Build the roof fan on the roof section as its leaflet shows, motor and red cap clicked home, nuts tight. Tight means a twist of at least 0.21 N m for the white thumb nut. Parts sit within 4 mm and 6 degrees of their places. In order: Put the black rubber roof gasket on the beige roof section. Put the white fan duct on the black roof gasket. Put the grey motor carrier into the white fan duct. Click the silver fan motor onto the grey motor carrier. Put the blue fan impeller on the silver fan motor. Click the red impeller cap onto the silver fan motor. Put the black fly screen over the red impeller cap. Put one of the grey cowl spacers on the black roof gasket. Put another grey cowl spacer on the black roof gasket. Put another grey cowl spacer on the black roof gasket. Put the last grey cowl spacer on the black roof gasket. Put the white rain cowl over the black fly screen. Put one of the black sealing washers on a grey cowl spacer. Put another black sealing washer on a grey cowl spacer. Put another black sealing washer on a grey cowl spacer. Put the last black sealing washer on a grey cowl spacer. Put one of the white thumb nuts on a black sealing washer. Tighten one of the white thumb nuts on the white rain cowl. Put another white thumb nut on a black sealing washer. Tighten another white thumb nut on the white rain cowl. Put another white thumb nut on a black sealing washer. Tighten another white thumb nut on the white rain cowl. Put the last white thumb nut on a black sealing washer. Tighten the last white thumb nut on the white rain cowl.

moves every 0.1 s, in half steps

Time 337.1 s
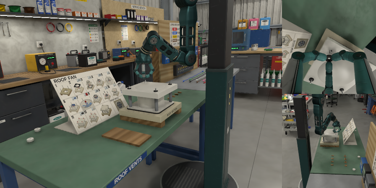C515 R499558554500600500584500445016t500484636i514508636m486508636e566534569

hold
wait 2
R502502502
R505504507
R506504509
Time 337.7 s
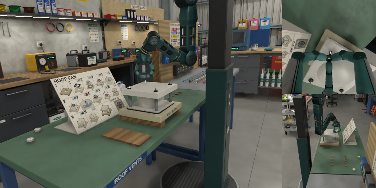C515 R500559555500600500584500445016t500484636i514508636m486508636e567534569

R505506507
R501508504
R500510502
R500512500
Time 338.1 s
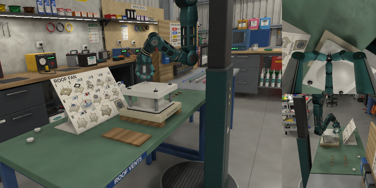C515 R501561556500600500584500445016t500484636i514508636m486508636e569534570

R500512500
R500510500
R500510500
R500512500
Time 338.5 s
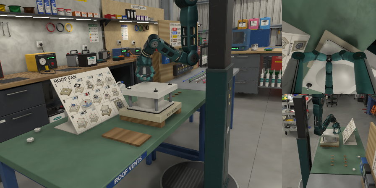C515 R500563556500600500584500445016t500484636i514508636m486508636e570533570

R500512500
R500510500
R500510500
hold
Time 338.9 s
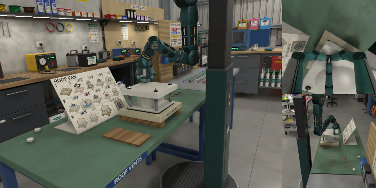C515 R500565556500600500584500445016t500484635i514508636m486508636e571533571

hold
Rt500503498i496498498m504498498
Rt500501499i499499499m501499499
Rt500499500i501500500m499500500
Rt500498500i501501500m499501500
Rt500497500i502501500m498501500
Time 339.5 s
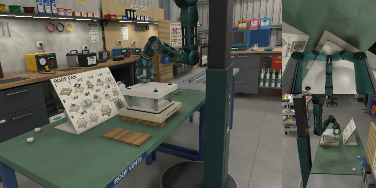C515 R501566556500600500584500445018t500483635i515508635m485509635e571533571

Rt500497500i503502500m497502500
Rt500496500i505503500m495503500
Rt500496501i504502501m494503501
Ri503502501m496502501
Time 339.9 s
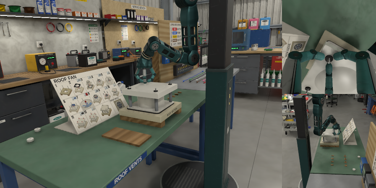C515 R501566556500600500584500445027t500478636i519511636m481511636e571533571

hold
Ri502501501
R500502500t500499501m499500501
hold
Rt500499501
Rm499500501
R500500500t500498501
R500490500i502501502
R500478500i501500501
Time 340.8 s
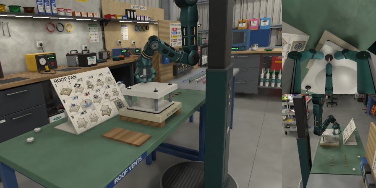C515 R501565556500600500584500445031t500476637i521512637m479512637e571533571

R498466500t500501500
R500460500i499500499
R500466500
R500476500m501500500
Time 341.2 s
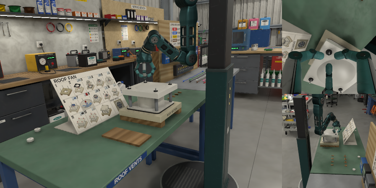C515 R501557556499600500584501445031t500477637i521512637m479512637e567534569

R500488500
hold
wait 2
Rt500493506i506503506m494504506
Rt500478514i522513516m478513516
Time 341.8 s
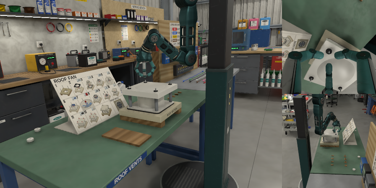C515 R501556556500600500584500445032t500476638i521512638m479512638e566534569

Rt500458516i538522517m462522517
Rt500452510i544526509m455526509
Rt500464503i530517502m469518502
Rt500478498i518511498m482511497
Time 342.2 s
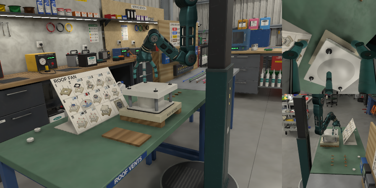C515 R501556556500600500584500445134t500426654i565538654m434538654e566534569

Rm493504498
hold
hold
hold
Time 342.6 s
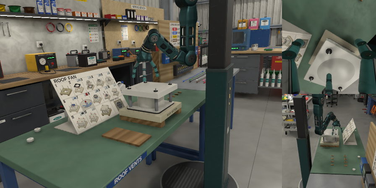C515 R501556556500600500584500445148t500416652i573542653m427542653e566534569

R499486504t500506500i498499500m502499500
R496474511500502500500t500513500i493496500m507496500
R493478529500510500500t500512500i490494500m510494500
R489490547500518500500t500509500i491495500m510494500
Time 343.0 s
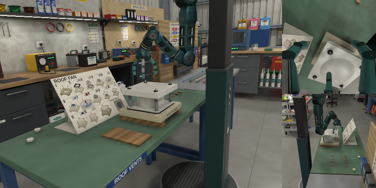C515 R499552560499600500581500441130t500428653i565537653m436537653e564534568

R485502570500524500500t500506500i491495500m510494500
R480510588500528500500i491495500m510494500
R479518594500528500500t500504500i491495500m510494500
R477526591502528500500t500505500i491495500m510494500
